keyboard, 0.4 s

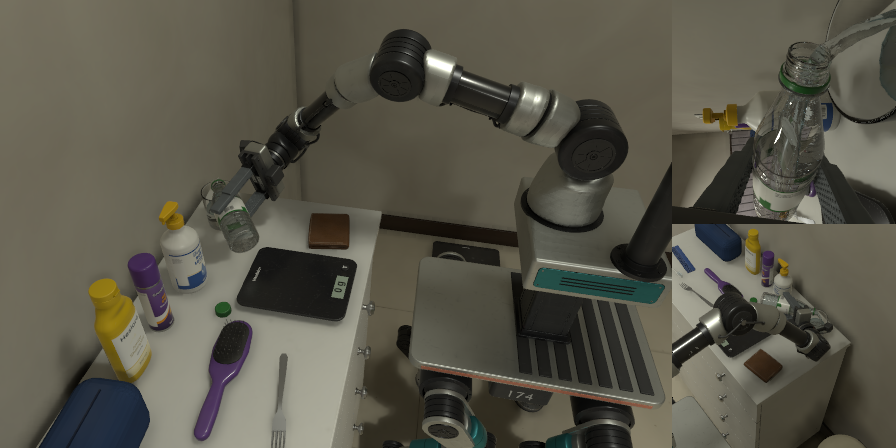R -222 661 794, -47 25 -85, 25 96 14, 58. Camera 772, 1 65 76, 100 -1 0

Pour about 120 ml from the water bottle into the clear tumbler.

> f14 w1 i6 j3 x4
